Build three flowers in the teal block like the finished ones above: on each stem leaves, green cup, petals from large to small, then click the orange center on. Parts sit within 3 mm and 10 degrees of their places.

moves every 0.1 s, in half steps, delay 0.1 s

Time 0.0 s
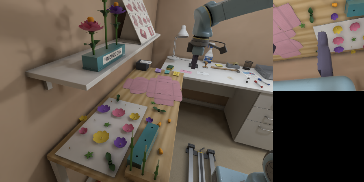C530 R565553402500600500468500405072e600483332

hold
B500498500
B500491500
B500482500
B500472500
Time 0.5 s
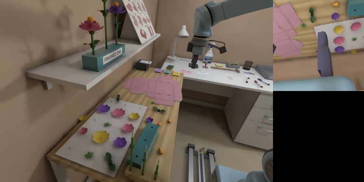C530 R566553404500600500468500405072e601483333

B500465500
B500457500
B500451500
B500444500
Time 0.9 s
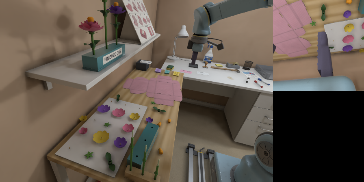C530 R571553420500600500468500405072e605483347

B500441499
B500438499
B500436500
B500434500
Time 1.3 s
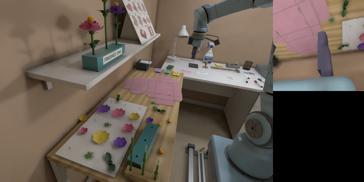C530 R580553446500600500468500405072e614483372

B500434500
B500436500
B500438500
B500442499
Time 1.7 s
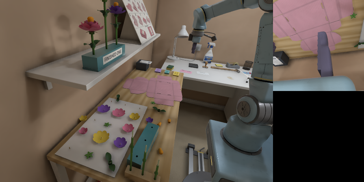C530 R589553473500600500468500405072e623483399

B500446499
B500452500
B500459500
B500467500
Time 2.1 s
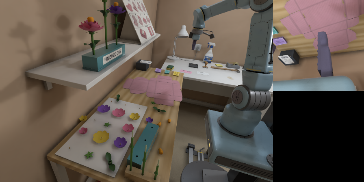C530 R596553495500600500468500405072e630483422

B500476500
B500485500
B500494500
hold
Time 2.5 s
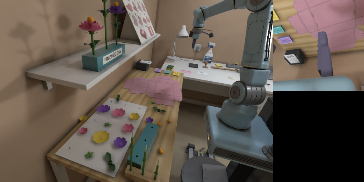C530 R599553504500600500468500405072e634483433

hold
hold
hold
hold
R495500491
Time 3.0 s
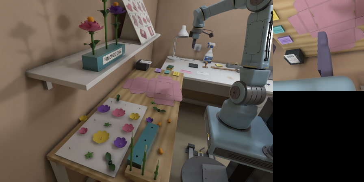C530 R599553504500600500468500405072e634483433

R490500479
R482508460498504495500
R475520443496508489460
R467528426495514484460
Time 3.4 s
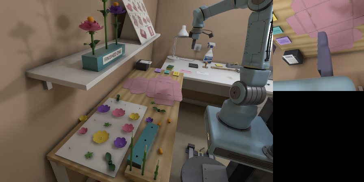C530 R597553499501600499467500406072e633483431

R464534415490518479460
R460538409487520476460
R459540406486520473469
R459538406485520472500
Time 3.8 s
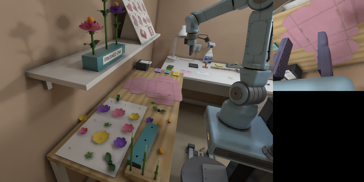C530 R589561481516598492455499411035e630482427

R459538406484520474500
R458538405482520473500
R458536405481518475500e461518539
R458536405480520477500
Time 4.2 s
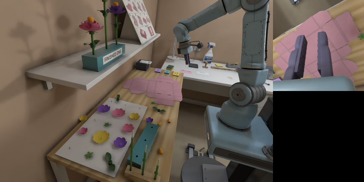C530 R581569460533591477442500419018e622484431

R460534404479520479500
R457530403479522479500
R453530401478524480500
R452528403479524483500
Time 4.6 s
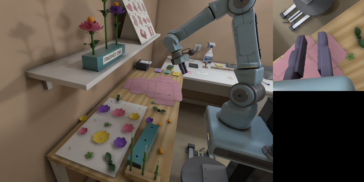C530 R572576439543580458430500428018e612489439

R453526405482526487500
R451526400483528489500
R451526400486530493500e457522506
R449526401487532494500
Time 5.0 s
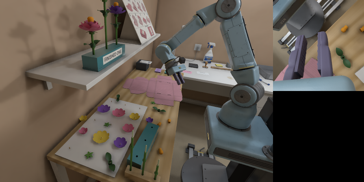C530 R561582418542568440418501443018e600494442

R449524405488534496500
R448524403492536498500
R450524406496536500500
R449526405495536502500
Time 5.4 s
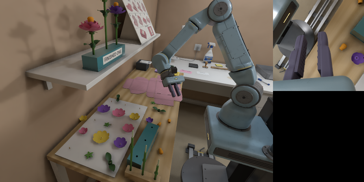C530 R550588396529561426406501465018e591498440

R447526405496536503500
R449526405501534503500
R451526409505530503500
R453530410510522503500
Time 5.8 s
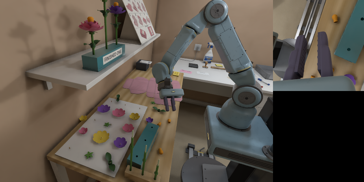C530 R540594374509559420401501490018e583500433

R453532405513514502500
R453532405513510502500
R456532409513508502500e457524438
R461530412512508504500
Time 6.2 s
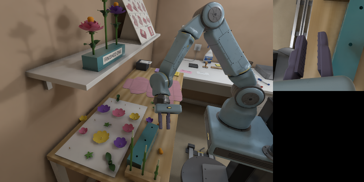C530 R530600353500565424400501501018e573504420

R464528420510506503500
R469524431
R477520446504502502500
R487514467
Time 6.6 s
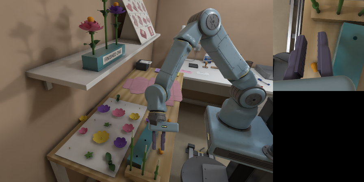C530 R523607335497570429400501505018e565510406

R495510479
R497504492
R499500497
hold
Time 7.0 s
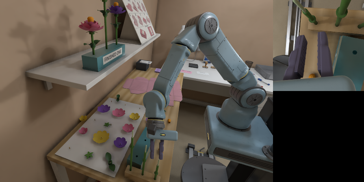C530 R522609330497571429400501506018e563512403

hold
R502502483
R505504467
R505504471
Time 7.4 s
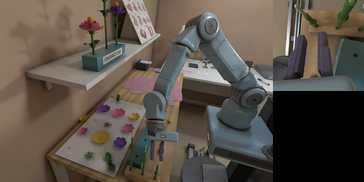C530 R522609327496571429400501506018e563513402

R501504485
R498508486
R500510482
R502508483
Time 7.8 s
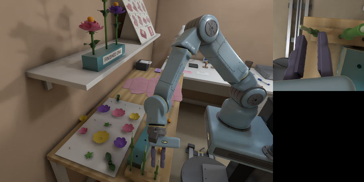C530 R522611323496571429400500506018e562514399

R502506487
R503504490
R503502495
hold
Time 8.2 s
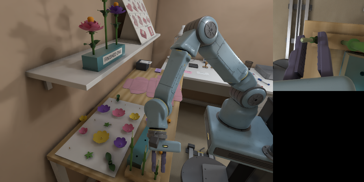C530 R523612320496571429400500506018e560516397

hold
R500500500500502500488
hold
hold
hold
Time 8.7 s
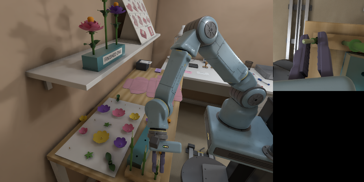C530 R523612320496571429400500506007e560516397

R500498500
R500488500
R500476500500498500497
R500466500
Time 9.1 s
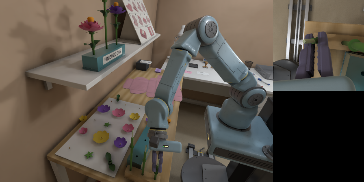C530 R523611320496571429400500506006e561515397

R499462502
R500464500
R500472500
R500484500
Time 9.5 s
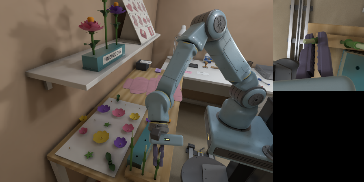C530 R523603320497571429400501506006e566509395

hold
hold
hold
R500492504
R500486513500502500500
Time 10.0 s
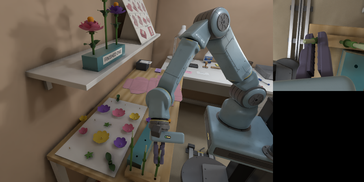C530 R523601320496571429400500506006e567508395

R497484532500504500500
R494484548502504501500
R483488556502506501500
R469490554502508501500
